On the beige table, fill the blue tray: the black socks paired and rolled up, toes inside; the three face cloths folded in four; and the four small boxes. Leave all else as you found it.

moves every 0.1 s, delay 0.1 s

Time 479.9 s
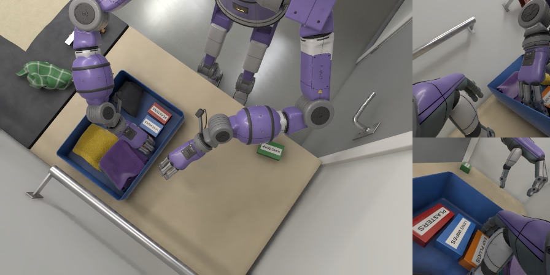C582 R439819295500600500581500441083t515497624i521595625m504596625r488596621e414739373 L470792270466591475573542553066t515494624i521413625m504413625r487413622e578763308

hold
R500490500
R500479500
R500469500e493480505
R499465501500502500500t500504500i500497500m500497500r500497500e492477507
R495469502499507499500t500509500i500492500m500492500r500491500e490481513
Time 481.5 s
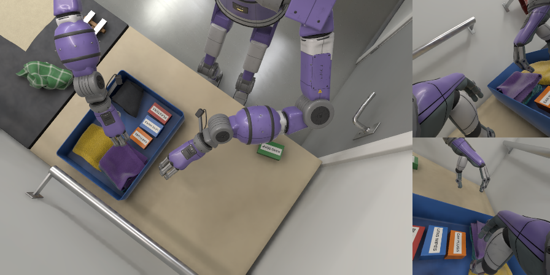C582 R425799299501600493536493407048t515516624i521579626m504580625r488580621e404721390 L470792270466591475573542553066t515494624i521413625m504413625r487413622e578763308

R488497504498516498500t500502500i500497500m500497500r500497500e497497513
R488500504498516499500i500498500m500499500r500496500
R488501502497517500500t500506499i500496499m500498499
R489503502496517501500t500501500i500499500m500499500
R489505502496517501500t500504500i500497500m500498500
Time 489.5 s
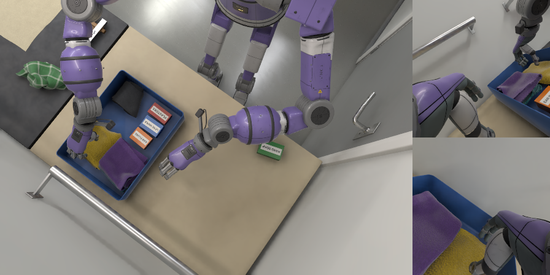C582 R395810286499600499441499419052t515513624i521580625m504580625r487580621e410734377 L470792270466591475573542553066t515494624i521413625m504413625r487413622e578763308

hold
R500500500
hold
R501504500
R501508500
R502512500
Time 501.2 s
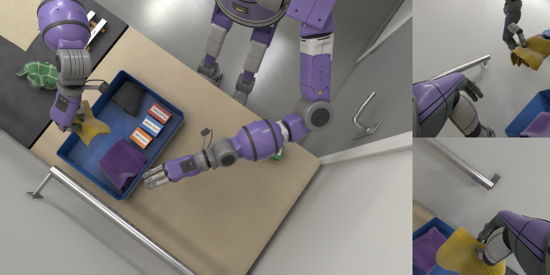C582 R406751297498600495444495417007t517539623i522561625m504561625r487555622e404711393 L459774259429564472560576524066t515494624i521413625m504413625r487413622e577759305

R500512501490493503500
R500512501490492503500
R500513501491493503500i498481493
R500512501491493503500
R500512501491493504500t501526488m501489496
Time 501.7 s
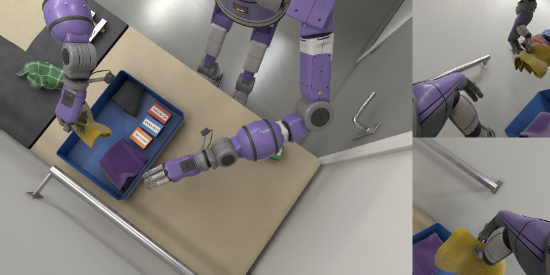C582 R406758297494597478456477413007t517540623i520562626m504561625r487555622e402716403 L459774259429564472560576524066t515494624i521413625m504413625r487413622e577759305

R500513501491493504500i500480492
R500513501490493503500
R500512501490493503500i500479492r500498500
R499513501491493503500
R499513501491493503500m500489495
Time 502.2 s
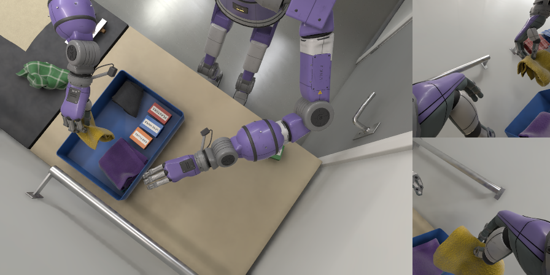C582 R406765297492591460470459414006t519541623i521562626m504561626r487555622e402721410 L459774259429564472560576524066t515494624i521413625m504413625r487413622e577759305

R499512501490493503500t500526488
R500513501490493503500
R500513501491493504500m501489495
R499513501490493504500t500526487m501488495
R499512501490493503500
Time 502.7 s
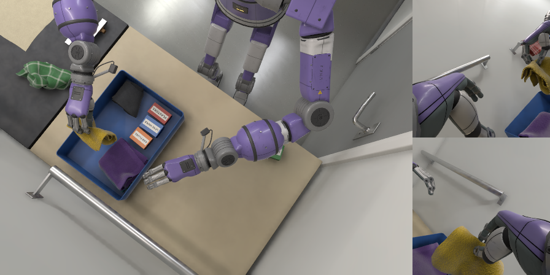C582 R406771297493582444484444419005t519541623i521562626m503561626r487554622e402727415 L459774259429565472560576524066t515494624i521413625m504413625r487413622e577759305

R499512501491493503500i499478491
R500509500493495503500r500499500
R500507500495497502500
R500503500
hold
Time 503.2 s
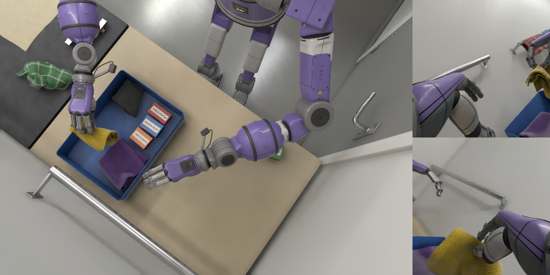C582 R405776297495574433494433426004t520541623i524561626m503560626r487553622e404737419 L459774259429565472560576524066t515494624i521413625m504413625r487413622e577759305

hold
hold
R500500500
hold
R500500500500499500500
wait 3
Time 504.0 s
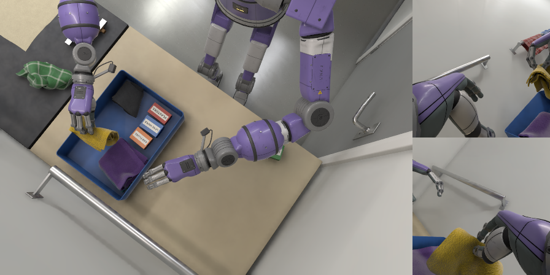C582 R405776297496574433495433426004t520541623i524561626m503560626r487553622e404738419 L459774259429565472560576524066t515494624i521413625m504413625r487413622e577759305

hold
R501499500 L501500499
R507497499 L508501496500499498500
R515495497500501501500 L516502492501498496500
R522493496 L525503489503498494500
R527492495500501500500 L530504487504498493500
R529491495500502500500 L532505485504497492500
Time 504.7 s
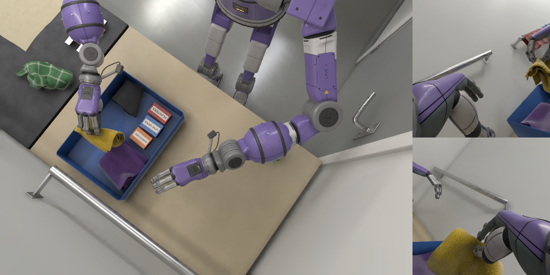C582 R412774296494574433494433426004t520541623i524561626m503560626r487553622e404736417 L467775256434570472564572528066t515494624i521413625m504413625r487413622e582755303

R529492495e499497489 L531505486504497492500
R530494496500501500500 L532505486504497492500
R530495495 L532505485504497492500
R530498495500501500500 L531506486504497492500
R531498495 L532505485504497492500
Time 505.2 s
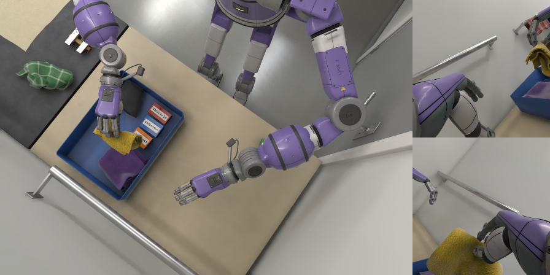C582 R427771294493574434492433426004t520541623i524561626m503560626r487553622e403736412 L483778249445579473571561536066t515494624i521413625m504413625r487413622e592740300

R530499496 L531506486504497492500
R529500496 L531507486504497493500
R530501496500501500500e504508480 L531509488504497493500
R529501496e505508478 L531510488504497492500
R530500495e506511478 L531512489504498492500
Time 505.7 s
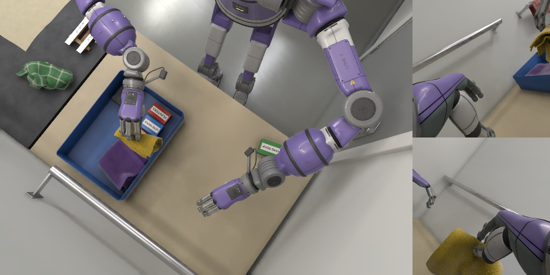C582 R445770291492574434491433426004t520541623i524561626m503560626r487553622e405741402 L502782241459588477576547545066t515494624i521413625m504413625r487413622e597723299

R531501495e508513477 L532514490504498493500
R531500496499501500500e509512477 L532515490504497493500
R530500496 L531515490504498493500
R530502496 L531515490504498493500e493489499
R529504496 L529515491504498493500e499498500
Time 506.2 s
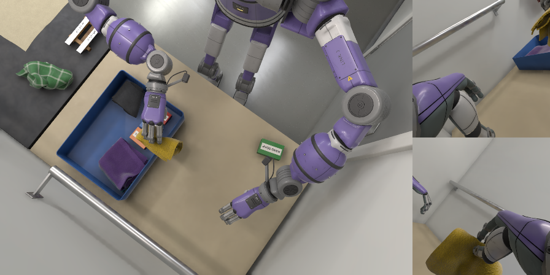C582 R461771289491574433490433427004t520541623i524561626m503560626r487553622e410747390 L520790235472594482580533551066t515494624i521413625m504413625r487413622e594710298

R530506497500501500500 L523513494503498495500e501502500
R530508498 L515509496502498497500e501502500
R529510499500501500500 L507504498501499498500e501502500
R527512499500502500500
R527514500
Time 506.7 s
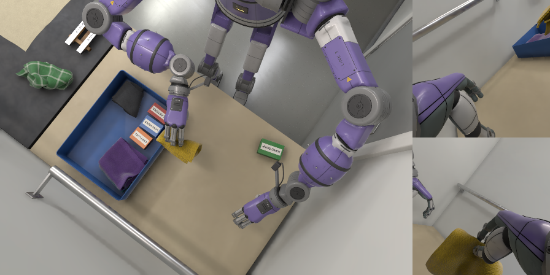C582 R476774287490574434489433427004t520541623i524561626m503560626r487553622e418755378 L529795233478597486580526554066t515494624i521413625m504413625r487413622e594710298

R526516501500501500500
R525516501500501500500e520516487
R525517501500502500500e521514487
R525517501
R525516500500501500500
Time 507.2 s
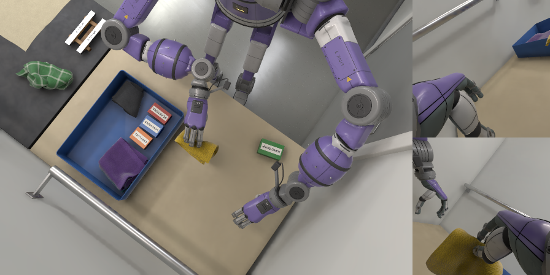C582 R491783288488574434487433427004t520541623i524561626m503560626r487553622e430765371 L529795233479597485580526554066t515494624i521413625m504413625r487413622e594710298

R519513501500501500500
R512508501
R506504500
hold
hold
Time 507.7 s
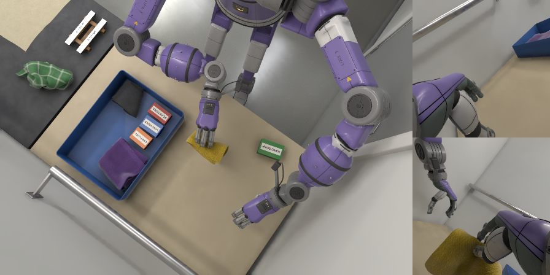C582 R498789288487574434486433427004t520541623i524561626m503560626r487553622e438770368 L529795233479597485580526554066t515494624i521413625m504413625r487413622e594710298

hold
hold
hold
hold
hold
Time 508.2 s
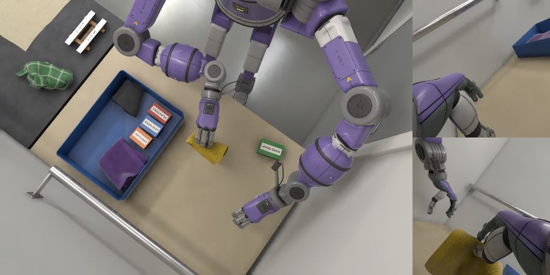C582 R498789288488574434486433427004t520541623i524561626m503560626r487553622e438770368 L529795233479597485580526554066t515494624i521413625m504413625r487413622e594710298

hold
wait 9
R500505500
R500512499
R500517499e502504502
R499520498e503504502
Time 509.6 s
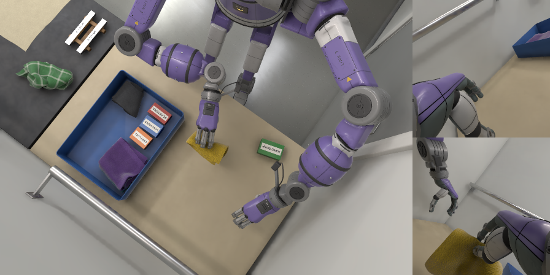C582 R498792288487574434486433427004t520541623i524561626m503560626r487553622e438771369 L529795233479597485580526554066t515494624i521413625m504413625r487413622e594710298

R499521496e504504502
R499521495e505505502
R499519492e505504500
R497517488e505502497 L500500500
R496513484
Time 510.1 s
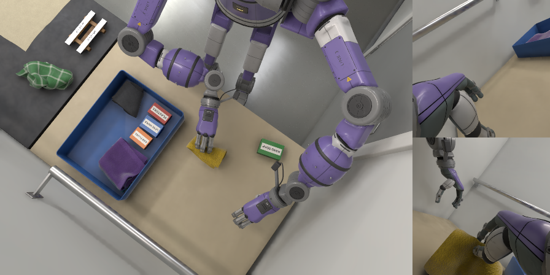C582 R498803284487574434486433427004t520541623i524561626m503560626r487553622e440773370 L529795233479597485580526554066t515494624i521413625m504413625r487413622e594710298

R496511482
R496509481r501499500
R496509480
R497509480
R496509480e508497490
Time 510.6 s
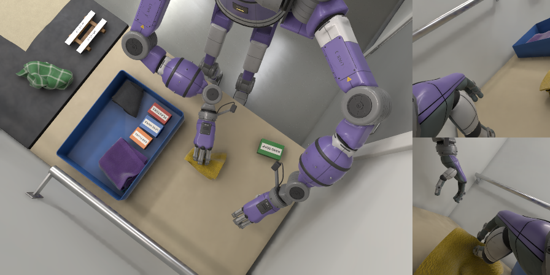C582 R496808275487574434486433427004t520541623i524561626m503560626r488553622e443773367 L529795233479597485580526554066t515494624i521413625m504413625r487413622e594710298

R496507480e508496490
R496506480e509497490
R496507480e509498491
R496506481e509498491
R497504485
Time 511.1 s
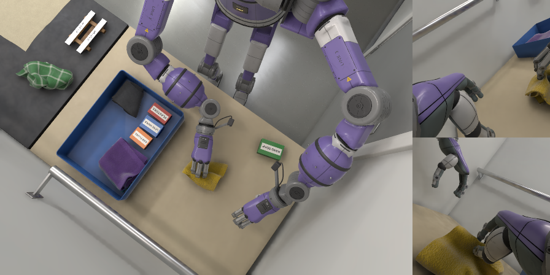C582 R493813263487574434486433427004t520541623i524561626m503560626r488553622e448772362 L529795233479597485580526554066t515494624i521413625m504413625r487413622e594710298

R498503490
hold
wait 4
Rt499525488i496480492
Rt497514494i496487495m501494497r500503500
Rt496498499i497497498m501500498r500508500
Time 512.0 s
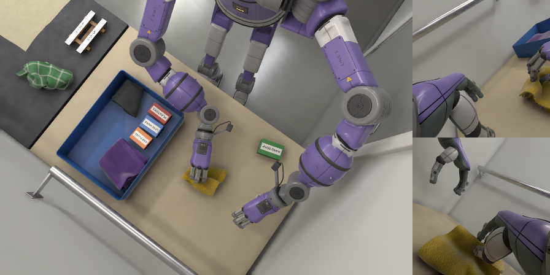C582 R493814260488574434486433427004t520541623i524561626m503560626r488553622e450771360 L529795233479597485580526554066t515494624i521413625m504413625r487413622e594710298

Rt496491501i498501499m501503499r500510500
Rt496491501
Rt496493501m500502500
R500499499t497492500i500504500m500504500r500504499
R500498498t499495500i500505500m500505500r500505499
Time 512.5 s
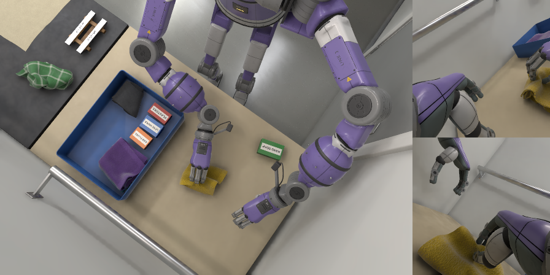C582 R493814260487574434486433427017t515531624i521562625m504563625r488563622e450771360 L529795233479597485580526554066t515494624i521413625m504413625r487413622e594710298

R500495498501500500500t501498500i500504500m500504500r500504500
R500492498503501500500t501496500i500506500m500506500r500506500
R499490499504501499500t501497500i500504500m500504500r500504500
R500489501506500499500t500492500i500508500m500508500r500508500
R500486502508500498500t500493500i500507500m500507500r500507500
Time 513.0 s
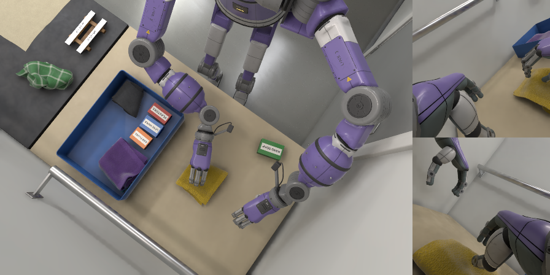C582 R493811259487577437485436425031t515524624i521570625m504570625r488570621e450770359 L529795233479597485580526554066t515494624i521413625m504413625r487413622e594710298

R500483503511500498500t500494500
R500482504513500498500t500498500i500502500m500501500r500502500e489481490
R500481503514500497500t500496500i500503500m500503500r500503500
R501482503515500497500i500503500
R501483503515500497500
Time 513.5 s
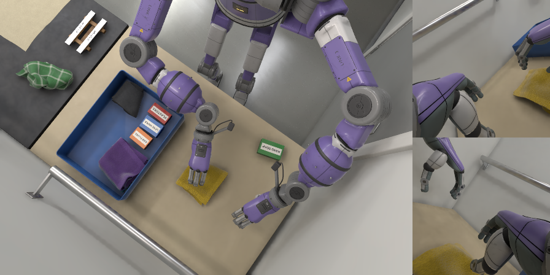C582 R493802261491588454483453413045t515517624i521577625m504577625r488577621e445762355 L529795233479597485580526554066t515494624i521413625m504413625r487413622e594710298

R501485503514500497500
R501489502510500498500
R501493501506500499500
hold
hold
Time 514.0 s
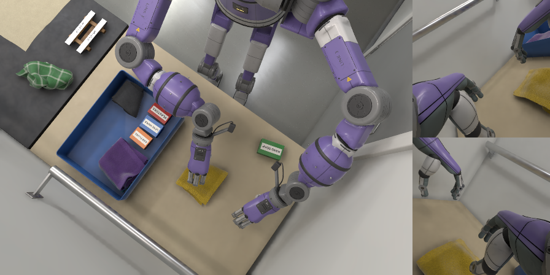C582 R493796263495596473481472406050t514514624i521579625m504579625r488579621e444755350 L529795233479597485580526554066t515494624i521413625m504413625r487413622e594710298

hold
R502506502501503500500t501501500i500499500m500499500r500499500
R505511504501506500500
R507516505500509500500
R509519506500511499500t500501500m500499500e517510498
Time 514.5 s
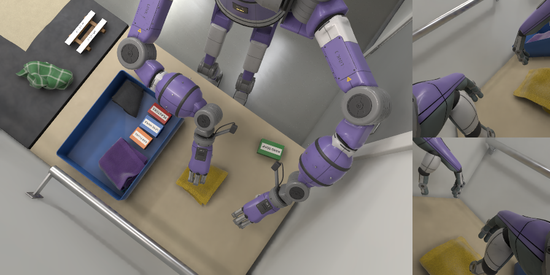C582 R494798264494597475477475406049t515515624i521579625m504579625r488579621e446756350 L529795233479597485580526554066t515494624i521413625m504413625r487413622e594710298

R509521506501511499500
R509521506501511500500
R509521506501512500500
R508521506501511500500
R506523504501507500500
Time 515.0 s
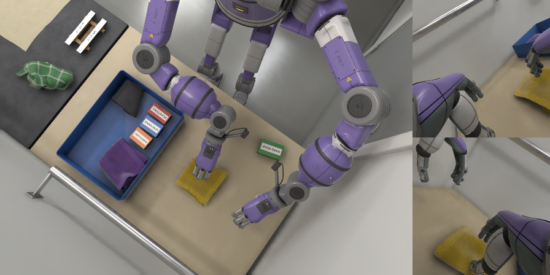C582 R499809268490597478458476413047t515516624i521578625m504578625r488579621e456763349 L529795233479597485580526554066t515494624i521413625m504413625r487413622e594710298

R503522502500503500500
R501517501
R500512500
R500508500500500500500e502499499
R500506500
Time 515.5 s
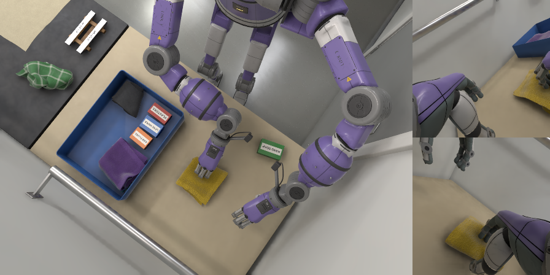C582 R500819269488597480452477416047t515516624i521578625m504578625r488579621e462767351 L529795233479597485580526554066t515494624i521413625m504413625r487413622e594710298

R500504499
R500504500
R500502500
Ri500499500
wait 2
R499502499499500501500t500501500r500496500
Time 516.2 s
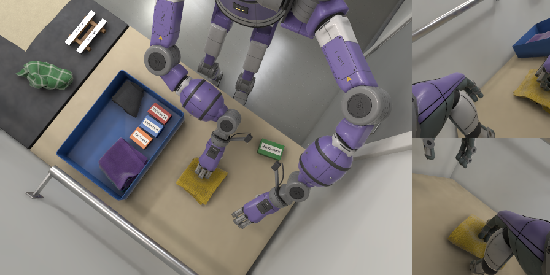C582 R501821269489597480451477416047t515516624i521578625m504578625r488579621e463767350 L529795233479597485580526554066t515494624i521413625m504413625r487413622e594710298

R499502498498500501500t500507500i500496500m500498500r500494500
R498502498497500502500t501517497i500491499m500495499
R498502498497500502500t501519496i500489498m500494499r500496500
R498501498497500502500t502524493i500485497m500491498r500496500
R499500498497500502500t502522492i500485496m500491498r500495500
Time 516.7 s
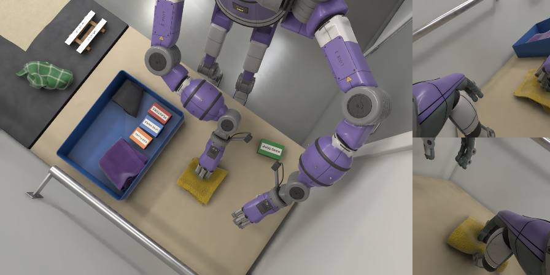C582 R500821268486596476452472417023t516533621i521569624m504572624r488572621e463767351 L529795233479597485580526554066t515494624i521413625m504413625r487413622e594710298

R499500498496500502500t502517494i500487497m500491498r500495500
R499501498496500502500t501513496i499488497m500492499r500495500
R499501499495500503500i499488497r500495500
R499501499495500503500i499487497m500493499r500495500
Rt500509497i500488497m500494499r500496500
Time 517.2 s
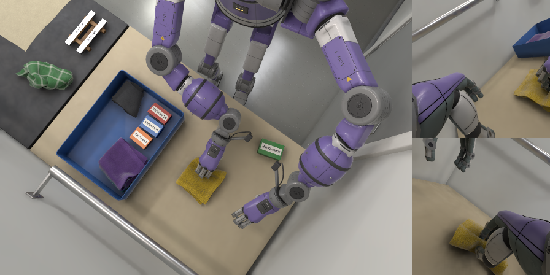C582 R499821267482593469454464419007t517542620i521564624m504565624r488565622e464768351 L529795233479597485580526554066t515494624i521413625m504413625r487413622e594710299

Rt500505499i500491498m500496500r500496500
Rt499501501i500493499
R500502500500500500500t499498501i500495499m500498500r500497500
Rt499497502i500496499r500497500
Rt499496501i500497499
Rt499496502i500498500
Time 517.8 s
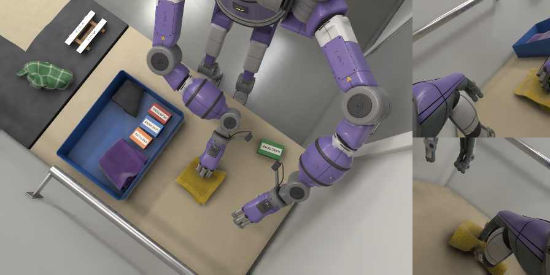C582 R499821266481592466454461420011t517537623i521563625m504563625r488560622e464768351 L529795233479597485580526554066t515494624i521413625m504413625r487413622e594710299

Rt499497501i500499500m501500500
Rt499497501
hold
hold
Rt499499500
Ri500501500
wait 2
Rt500501500i500499500
Rt501509498i500495499m500497500
Rt502519494i500489497m500494499
Rt503528488i499484494m500491497
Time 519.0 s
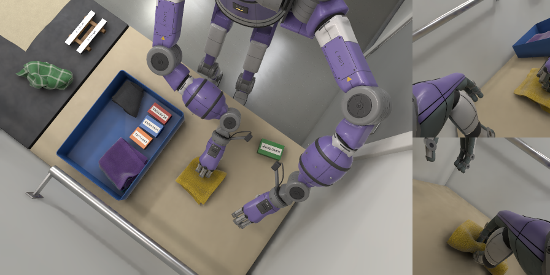C582 R499821266481592466454461420012t516535623i521561625m504562625r488559622e464769351 L529795233479597485580526554066t515494624i521413625m504413625r487413622e594710299

Ri499484494r500498500
R501499502t502524489m500492497r500497500
R502497506502500499500m500492497
R504497510503500498500i499484494m500492497
R505497512503500498500t503524489i499483494m500492497r500498499
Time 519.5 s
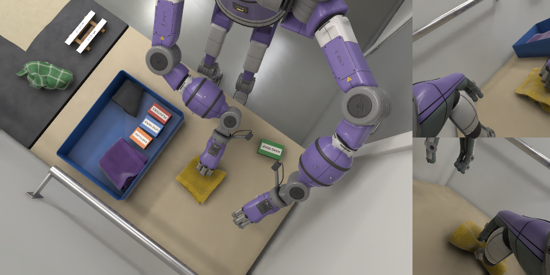C582 R500820268482593468454463419006t516539623i521560625m504560625r488557622e464769352 L529795233479597485580526554066t515494624i521413625m504413625r487413622e594710298

R506497513504501498500
R507498514504501498500m501492497r500498499e496500501
R507500514504500498500t503525488i500483493m501491497r500498500
R506500514504500498500t503526488
R505500514504500498500
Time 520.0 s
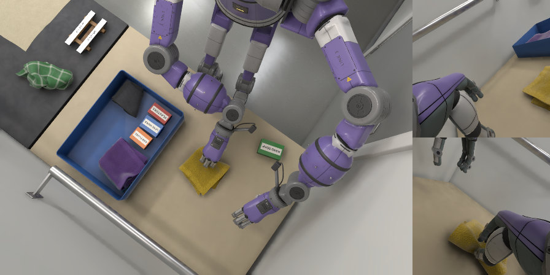C582 R503820276485595474452470417005t516539623i521560625m504558625r487556622e462769353 L529795233479597485580526554066t515494624i521413625m504413625r487413622e594710298

R506500515504500498500i499483494
R506500515504500498500i499482493r500498500
R506500514504500497500
R506501514504500498500t503527487m500491496
R507502514504500498500
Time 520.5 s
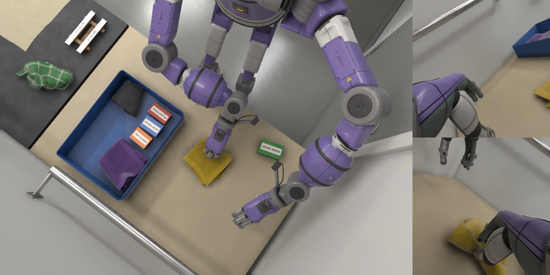C582 R506820283489597480451477416005t516538623i521559625m504558625r487554622e460771355 L529795233479597485580526554066t515494624i521413625m504413625r487413622e594710298

R506502511503500498500t503528487r500499499e499500501
R504501507
R502501504501500499500t502522491i500486495m501494498r500501500
Rt500508497i500495498m500500499r500505500
Rt499495500i500503500m500505500r500508500
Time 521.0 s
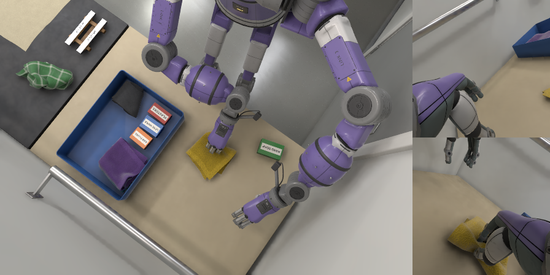C582 R509820288492598484451482415006t516538624i521559625m504558625r487555622e460772356 L529795233479597485580526554066t515494624i521413625m504413625r487413622e594710299

Rt499492500i500504500m500505500r500508500
Rt499492501i500504501m500505501r500506500
Rt499494501i500503501
R499499499t499493500i500509500m500509500r500507500
R499496499t500499500i500505500m500505501r500502500
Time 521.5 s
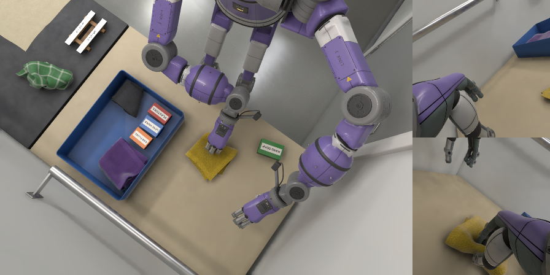C582 R509820288492598485451483415020t515528625i521564626m504564625r487564622e460772356 L529795233479597485580526554066t515494624i521413625m504413625r487413622e594710298

R499492499501499500500t500496500i500510499m500510500r500506500
R500487499501497500500t500492500i500510500m500510500r500509500
R499484498501495500500t500490500i500508500m500508500r500510500
R499484498501495499500t500493500m500503500
R499484499502495499500
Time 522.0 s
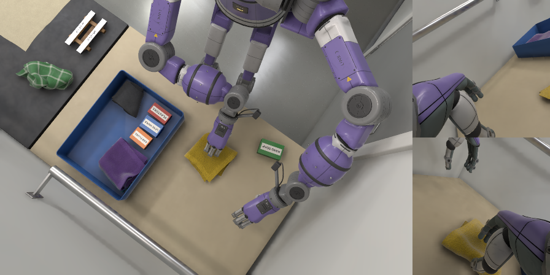C582 R508814288493599486455484412044t515519624i521577625m504577625r487576622e458770355 L529795233479597485580526554066t515494624i521413625m504413625r487413622e594710298

R499485499502495499500
R499489499i500499500
hold
hold
hold
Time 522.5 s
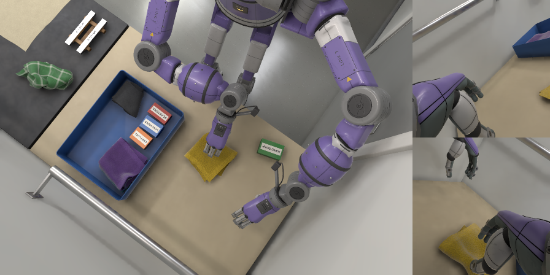C582 R508809288495599487460486410045t515517624i521577625m504577625r487577622e455768354 L529795233479597485580526554066t515494624i521413625m504413625r487413622e594710298

R496501494502503499500t500496500i500504500m500504500r500504500
R492501487505507497500t500493500i500507500m500506500r500507500e504495493
R488501481507510496500m500506500e506492491
R485500478508511495500
R484501478508512495500
